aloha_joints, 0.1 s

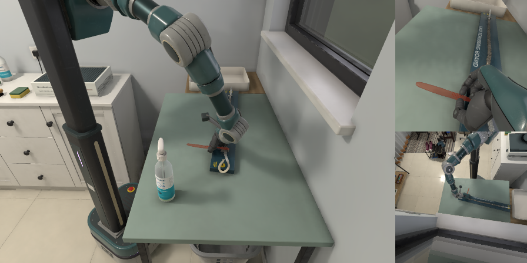R joints -51 70 -11 70 -13 46 80, 144 -468 24, -20 39 -90, 94 33 -7, 1, tips 17 34 107, 19 56 108, 6 45 63, -10 43 56, -22 42 51. Torso joints 896. Base. Camera -494 -846 638, 67 46 -58, 56 -83 -1
[-0.888, 1.225, -0.185, 1.218, -0.230, 0.806, 1.398, 0.01, 0.017, 0.034, 0.107, 0.019, 0.056, 0.108, 0.006, 0.045, 0.063, -0.010, 0.043, 0.056, -0.022, 0.042, 0.051, 0.896, 0.000, 0.000, 0.000]

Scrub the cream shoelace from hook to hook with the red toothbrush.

[-0.881, 1.220, -0.194, 1.205, -0.234, 0.814, 1.401, 0.00, 0.020, 0.049, 0.099, 0.022, 0.041, 0.098, 0.006, 0.045, 0.063, -0.010, 0.044, 0.056, -0.021, 0.041, 0.051, 0.896, 0.000, 0.000, 0.000]
